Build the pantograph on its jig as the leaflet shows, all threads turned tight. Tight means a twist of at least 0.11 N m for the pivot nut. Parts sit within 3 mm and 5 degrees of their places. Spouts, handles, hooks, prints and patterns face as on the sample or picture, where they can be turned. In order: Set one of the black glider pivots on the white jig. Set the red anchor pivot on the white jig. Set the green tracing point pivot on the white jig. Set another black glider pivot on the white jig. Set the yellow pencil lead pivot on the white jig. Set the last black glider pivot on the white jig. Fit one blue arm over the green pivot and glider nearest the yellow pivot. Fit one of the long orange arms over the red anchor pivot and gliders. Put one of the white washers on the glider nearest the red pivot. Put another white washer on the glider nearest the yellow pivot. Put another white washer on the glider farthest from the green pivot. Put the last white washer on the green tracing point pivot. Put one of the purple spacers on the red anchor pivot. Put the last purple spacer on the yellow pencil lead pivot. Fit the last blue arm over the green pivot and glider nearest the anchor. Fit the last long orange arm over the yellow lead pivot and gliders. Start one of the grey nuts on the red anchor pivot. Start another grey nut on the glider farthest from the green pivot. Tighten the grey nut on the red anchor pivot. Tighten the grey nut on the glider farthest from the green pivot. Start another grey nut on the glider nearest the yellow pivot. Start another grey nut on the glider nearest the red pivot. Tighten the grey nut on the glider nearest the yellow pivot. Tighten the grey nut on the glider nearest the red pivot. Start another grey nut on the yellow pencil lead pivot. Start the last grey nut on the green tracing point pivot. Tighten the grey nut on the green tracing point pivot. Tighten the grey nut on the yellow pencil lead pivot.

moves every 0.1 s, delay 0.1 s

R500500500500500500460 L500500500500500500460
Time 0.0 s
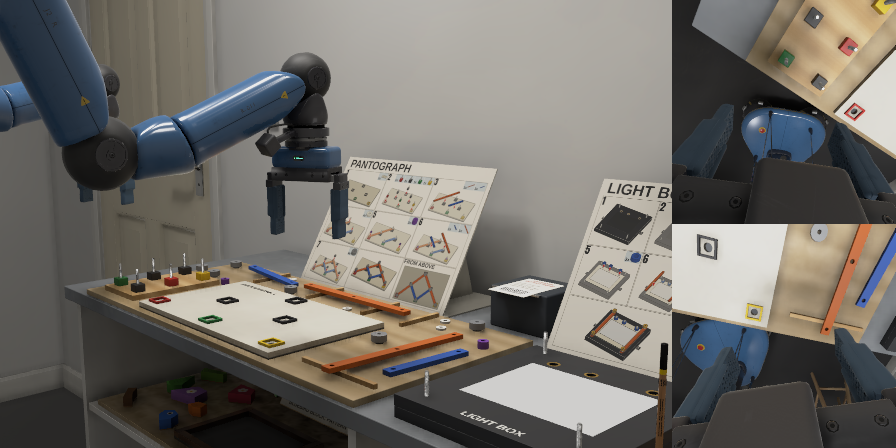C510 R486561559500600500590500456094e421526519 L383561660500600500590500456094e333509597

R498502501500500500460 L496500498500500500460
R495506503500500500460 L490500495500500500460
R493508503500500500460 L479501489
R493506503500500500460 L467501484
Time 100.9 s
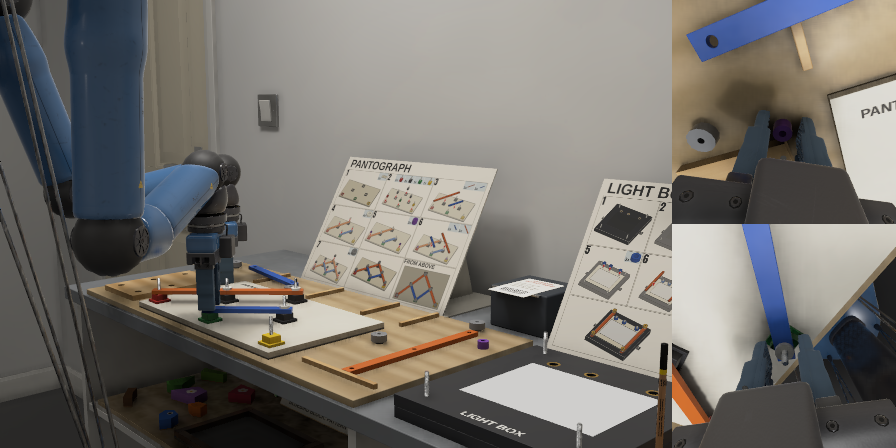C510 R442599597500600500491500400028e421555521 L439607678500600500518500402029e375551629

hold
R500500500 L500500500500501500472
hold
hold
hold
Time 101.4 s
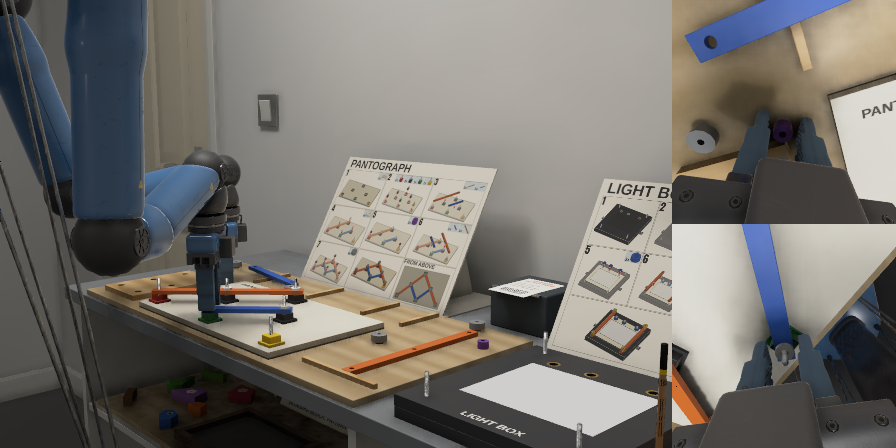C510 R442599597500600500491500400028e421555521 L439607678500600500517500401023e375552629

hold
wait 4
R500499500 L500498500
R500492500 L500492499
R501483500 L499485497
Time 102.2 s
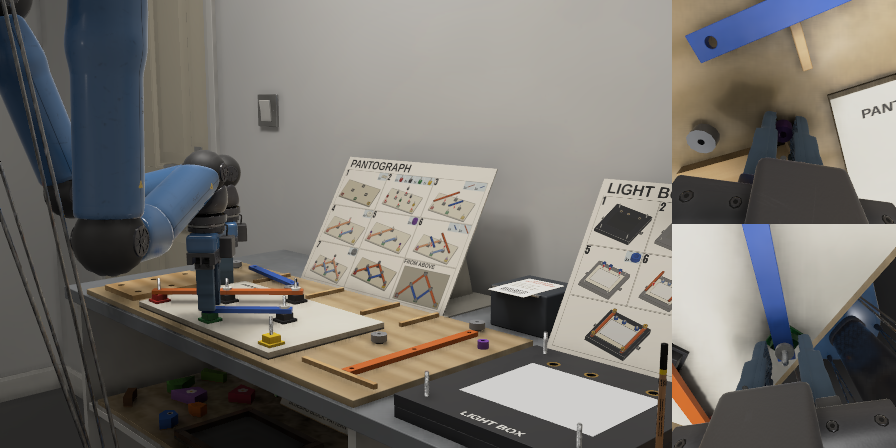C510 R442599597500600500491500400028e421555521 L439607678500600500517500401017e375551629

R502473499503500500500 L494483487
R506468498505500499500 L488483476
R520475494504500498500 L482485464
R535487490502500498500 L478487456
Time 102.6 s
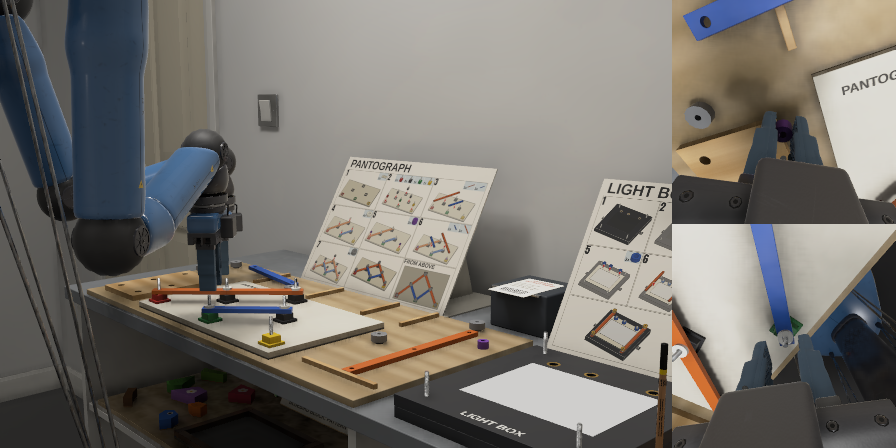C510 R443588597501600504491504400028e421555521 L436600672500600500517500401017e371553626

R545498488500500499500 L476489453
R550505488498500499500 L477490452
R553508487497500500500 L477491452
R553508487497500500500 L477491454
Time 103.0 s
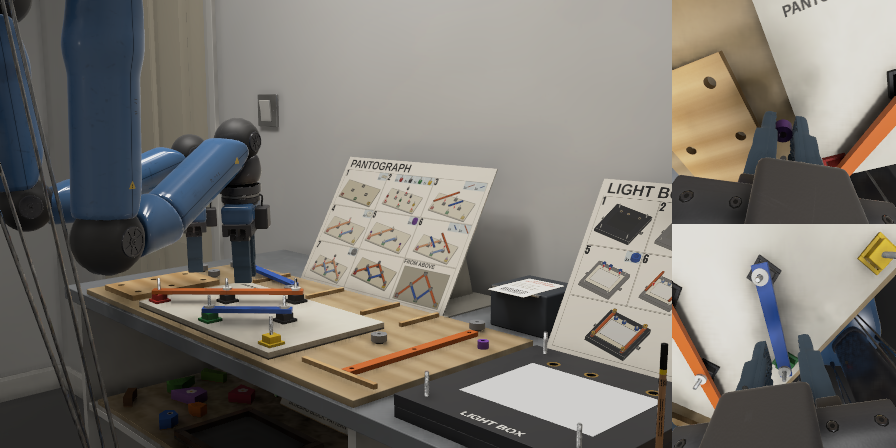C510 R461586591502600505491505400028e420555525 L425595653501600501517501401017e357555615

R553508487497500501500 L479492459
R553508486497500501500 L483494465
R554508486 L488498475
R554508487 L493502485
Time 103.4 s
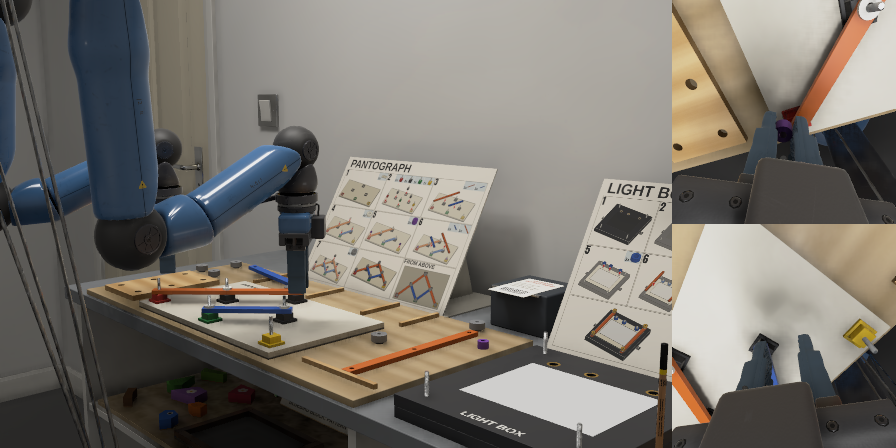C510 R484589584500600501491501400028e427555534 L416591635501600501517501401017e343555610

R554508487 L497502494
R553508487
R553508487 L500500500
R553508486
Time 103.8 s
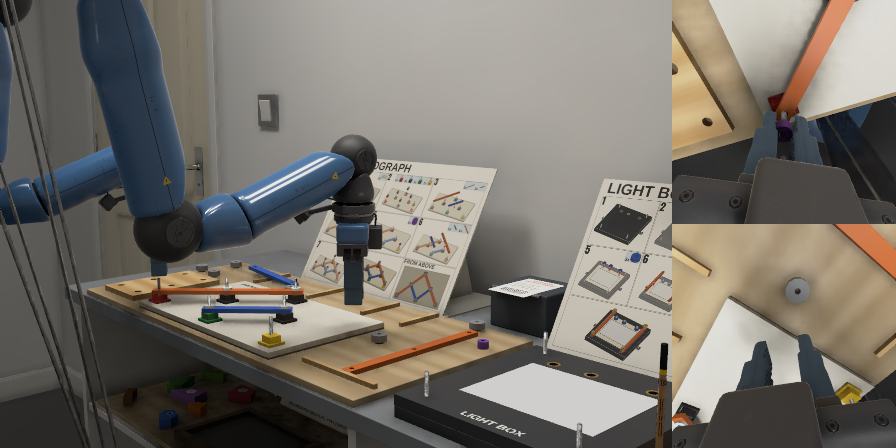C510 R507593578500600501491501400028e439554540 L414592631500600500517500401017e340554609

R554508486
R553508487
R553507487
R552507487
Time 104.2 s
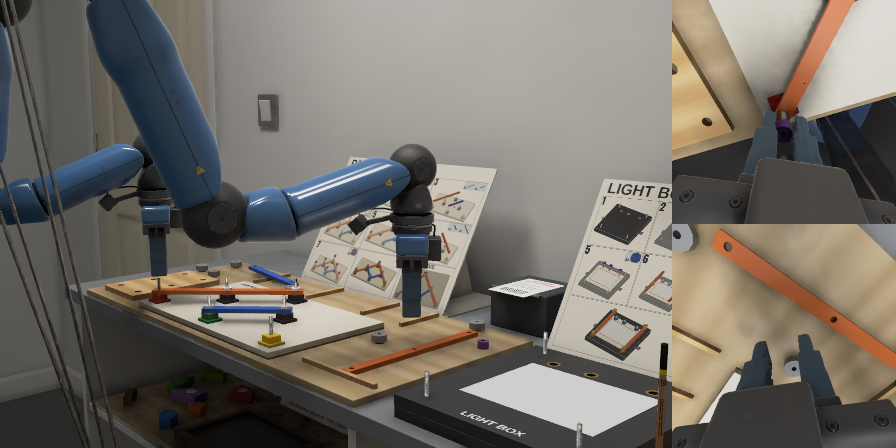C510 R529596571500600501491501400028e455549543 L413592631500600500517500401017e339554609

R547507488
R540506490 L500500500
R528503493
R517501496
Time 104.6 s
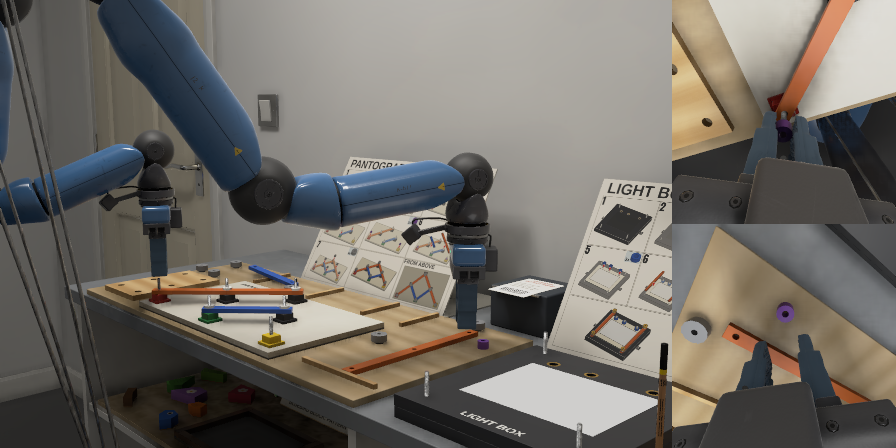C510 R549599565500600500491500400028e472540544 L414592631500600500517500401017e340554609

R508501498500501500500
hold
hold
hold
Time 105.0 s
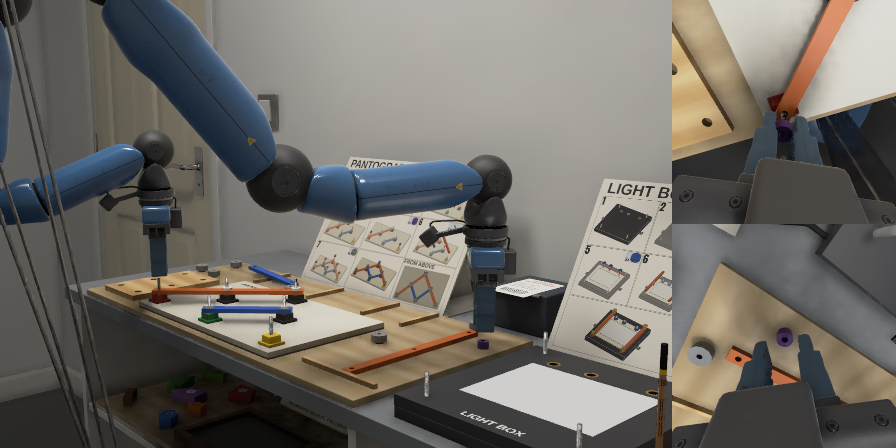C510 R554600563500600500491500400028e477537544 L414592631500600500517500401017e340554609

L500501500
L500503500500499500500
L500505500
L500505500
L499504500
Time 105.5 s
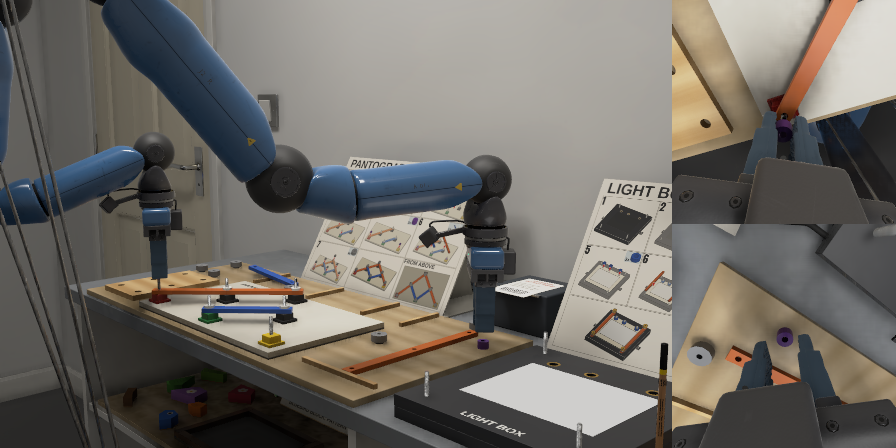C510 R554600563500600500491500400028e477537544 L414593631500600500518500402017e339554609

L499504500
L500505500
L500505500
L500505500
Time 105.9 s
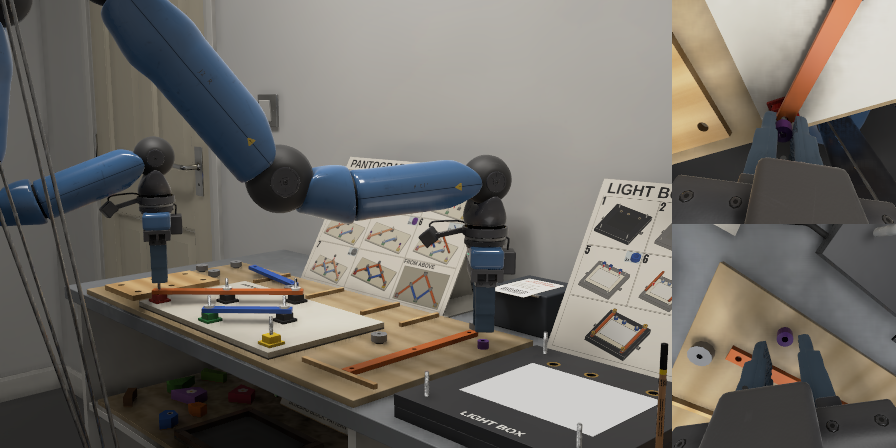C510 R554600563500600500491500400028e477537544 L414595631500600500518500402017e339554609

L500505500
L500504500
L500504499
L500504499
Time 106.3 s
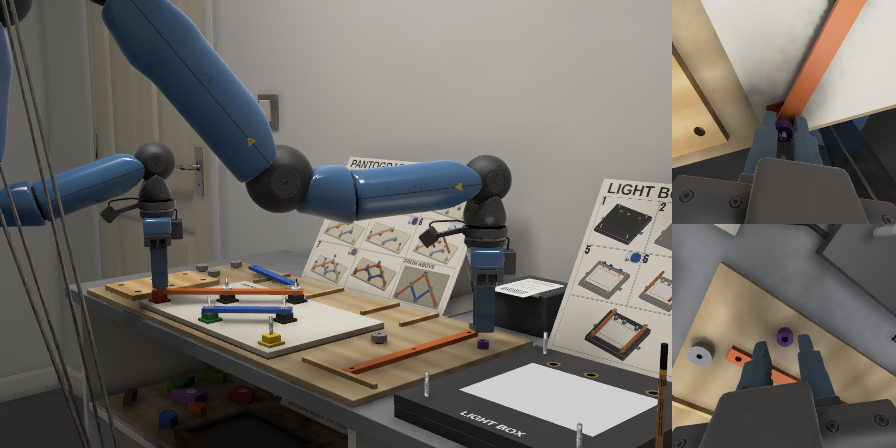C510 R554600563500600500491500400028e477538544 L414597631500600500518500402017e338554609

L499502500
hold
hold
hold
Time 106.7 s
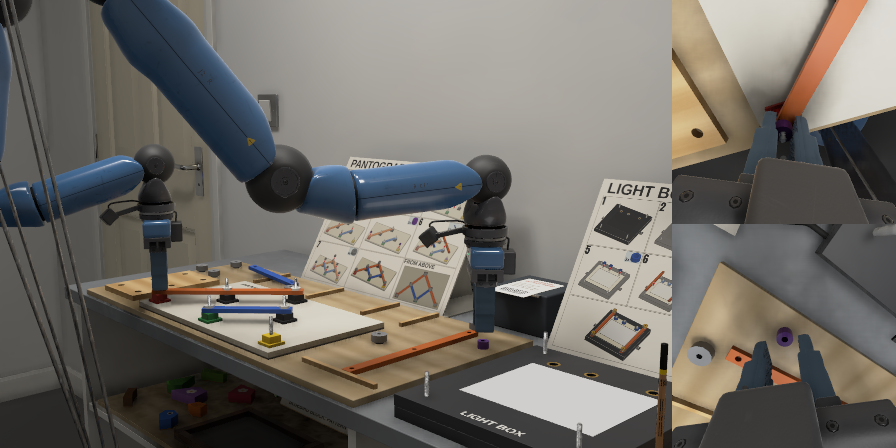C510 R554600563500600500491500400028e477537544 L414598631500600500518500402017e338554609

R500503500 L500500500500500500511
R500508500
R500512500
R500514499
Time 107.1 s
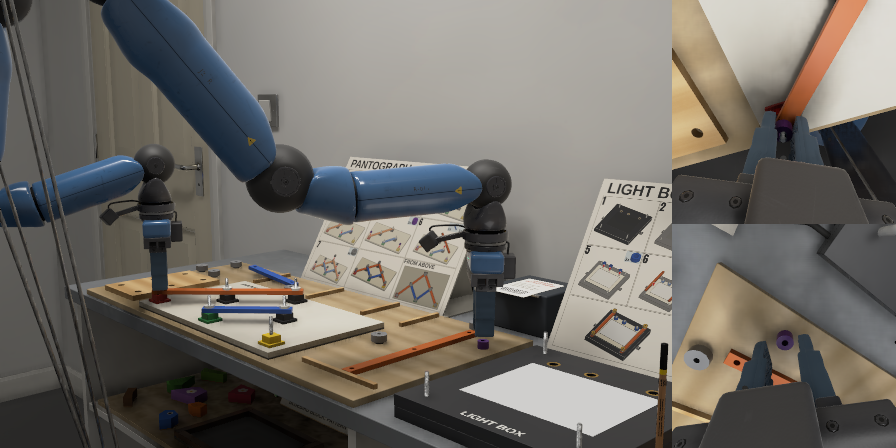C510 R554602563500600500491500400028e477537544 L413598631500600500518500402025e338554609

R500512500 L500500500
R500508500
R500504500
hold
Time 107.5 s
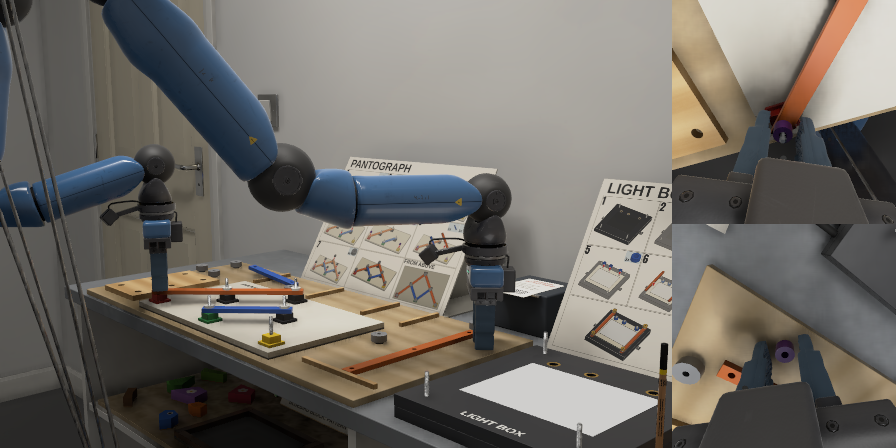C510 R554607563500600500491500400028e477537544 L414598631500600500518500402028e338554609

R500500500
R500500500500500499472
hold
hold
hold
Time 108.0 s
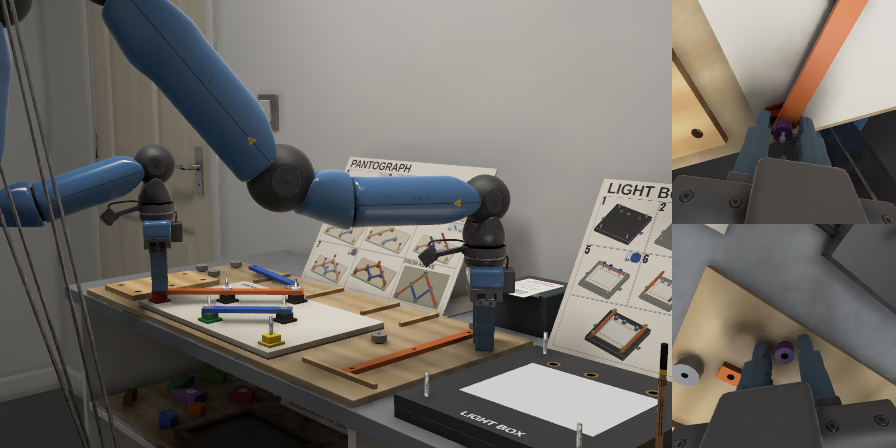C510 R554607563500600500491500400026e477537544 L414598631500600500518500402028e338554609

hold
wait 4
R499499500 L500499500
R496494500 L500492500
R490489499 L501485501
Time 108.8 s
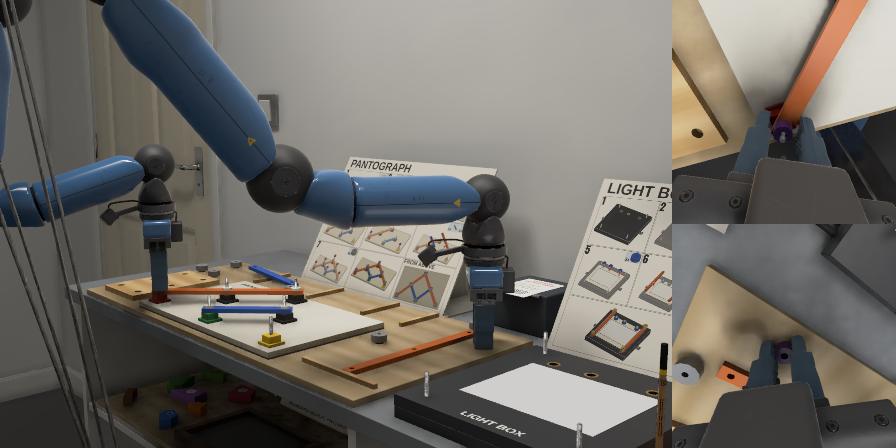C510 R554607563501600500491500400017e477537544 L414598631500600500518500402028e338554609

R474487498 L504482505500503500500
R459488498 L508484511500506500500
R449490498 L518492522500512500500
R446491498 L526500533500518501500
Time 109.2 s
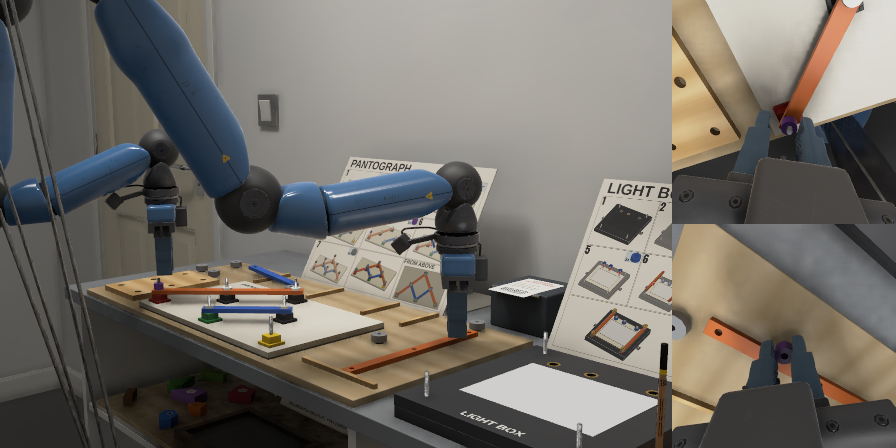C510 R541601563501600500490501400017e466545542 L417591635500600500511500401028e342554610

R446492498 L531505539500521501500
R446493498 L534507541500522500500
R445493498 L534507542500522500500
R445493497 L533507541501522500500
